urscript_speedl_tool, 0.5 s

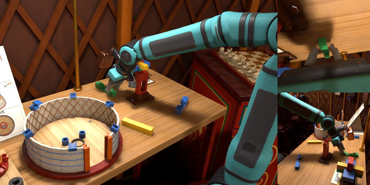R -74 575 1088, -35 87 34, -69 0 -72, 42. Camera 611, 3 48 88, 100 -7 0

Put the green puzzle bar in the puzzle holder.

speedl(in_tool([0.001, 0.000, 0.024, 0.00, 0.00, 0.00]), a=5)
rq_move(158)
